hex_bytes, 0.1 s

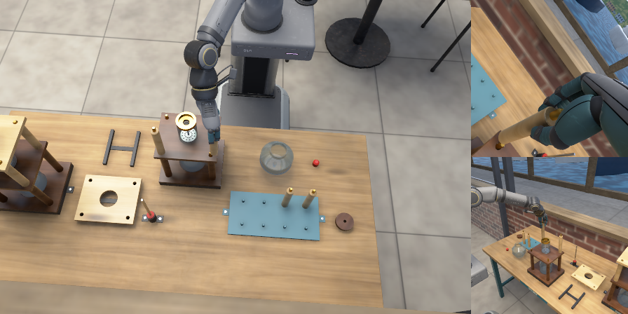R -35 867 498, 0 100 0, 13 0 -99, 16, tips 12 23 104, 18 51 106, 4 50 105. Base. Camera 1206, 2 90 45, 100 -3 0

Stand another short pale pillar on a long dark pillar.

800800800800800800FD1800800800800800800800800800800800800
